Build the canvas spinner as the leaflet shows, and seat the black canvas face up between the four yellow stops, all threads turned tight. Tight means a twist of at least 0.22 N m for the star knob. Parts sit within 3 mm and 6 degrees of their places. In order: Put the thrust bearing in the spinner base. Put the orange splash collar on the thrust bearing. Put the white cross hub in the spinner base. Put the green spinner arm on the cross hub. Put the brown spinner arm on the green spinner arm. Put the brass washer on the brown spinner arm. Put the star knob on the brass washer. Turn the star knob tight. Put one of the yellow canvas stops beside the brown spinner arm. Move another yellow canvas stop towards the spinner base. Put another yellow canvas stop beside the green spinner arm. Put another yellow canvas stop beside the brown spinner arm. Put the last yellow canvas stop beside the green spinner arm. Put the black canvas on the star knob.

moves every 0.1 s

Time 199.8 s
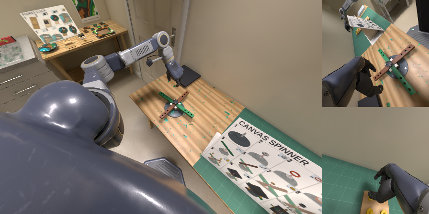C558 R698639244497596528589490544024t515520625i515574625m506543575r490540566l479539560e605602189 L519617369504597522428488569030t515484624i515423625m506456574r490460566l479461560e436572339 E534557

R503523488505515507500 L496485509504483498500e487492496
R503522488505515507500 L496485509503483497500e487490496
R503520489505513506500 L495486509503483497500
R502516491503510505500 L495486508503483497500
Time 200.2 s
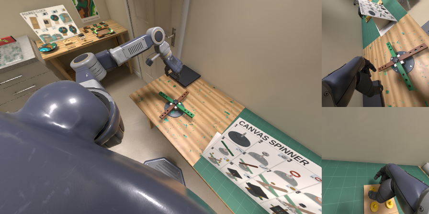C558 R700649239493593537597498523024t515520625i515574625m506543575r490540566l479539560e603605190 L518610374501596528412487547030t515484624i515423625m506456574r490460566l479461560e430568337 E534557

R501509495502506503500 L496485509504483497500
Re501498499 L496485509504484497500
L496485508503484498500
L496485508503483498500
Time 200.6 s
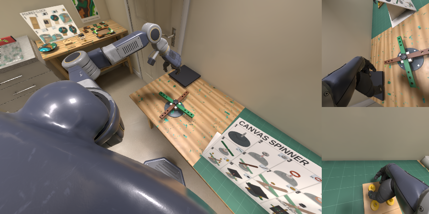C558 R700652238493592539598500518024t515520625i515574625m506543575r490540566l479539560e604605190 L516604378497594533403489522030t515484624i515423625m506456574r490460566l479461560e426565336 E534557

L496485509504483497500e495488498
L496485509504483497500e495486498
L496485509503483497500e497485499
L496485509503483497500e499486499
